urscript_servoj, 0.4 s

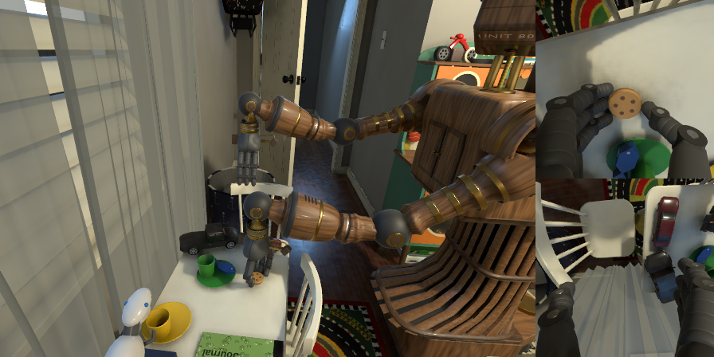R joints 72 -14 38 -5 -110 -78, 734 -81 712, 0 0 -100, 0 100 0, 126, tips 0 -75 145, 23 74 147, 0 74 147, -23 74 147. L joints 44 -5 57 -3 -101 -108, 683 190 503, 0 0 -100, 35 94 0, 42, tips 0 31 145, 23 -23 146, 0 -29 146, -23 -22 146. Torso joints 418. Camera 648 819 1104, 2 -91 -42, -100 -4 4
servoj([1.2481, -0.2432, 0.6714, -0.0812, -1.9275, -1.3663]) # right
rq_move(0) # right
set_thumb([0.000, -0.075, 0.145]) # right
set_index([0.023, 0.074, 0.147]) # right
set_middle([0.000, 0.074, 0.147]) # right
set_ring([-0.023, 0.074, 0.147]) # right
servoj([0.7716, -0.0792, 0.9907, -0.0528, -1.7628, -1.8786]) # left
rq_move(170) # left
set_thumb([0.000, 0.031, 0.145]) # left
set_index([0.023, -0.023, 0.146]) # left
set_middle([0.000, -0.029, 0.146]) # left
set_ring([-0.023, -0.022, 0.146]) # left
set_torso([0.418])

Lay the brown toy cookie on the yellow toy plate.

servoj([1.2539, -0.2441, 0.6596, -0.0802, -1.9214, -1.3664]) # right
servoj([0.7911, -0.0696, 1.0375, -0.0343, -1.8231, -1.8699]) # left
rq_move(201) # left
set_thumb([0.000, 0.026, 0.144]) # left
set_middle([0.000, -0.024, 0.146]) # left
set_ring([-0.023, -0.023, 0.146]) # left
